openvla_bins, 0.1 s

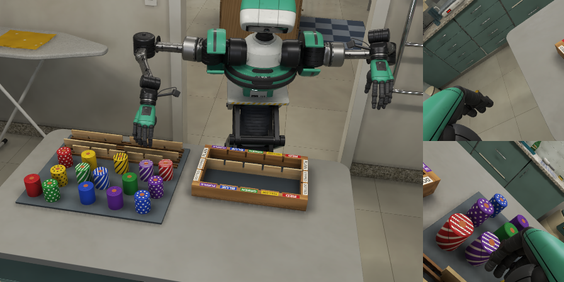R -233 2 1701, -6 88 47, -5 47 -88, 20, tips 15 30 124, 21 65 126, 4 64 125, -12 65 122, -28 66 110. L 581 -157 1644, -2 83 55, 1 -55 83, 96, tips 15 12 123, 21 -106 124, 4 -106 125, -13 -107 122, -28 -104 102. Base. Camera 1057, 2 -83 -55

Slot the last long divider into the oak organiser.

109 126 130 127 129 128 54 128 128 128 128 128 128 128 128 128 128 128 128 128 128 128 128 128 128 128 128 128 255 128 128 128 128 128 128 128 128 128 128 128 128 128 128 128 128 128 128
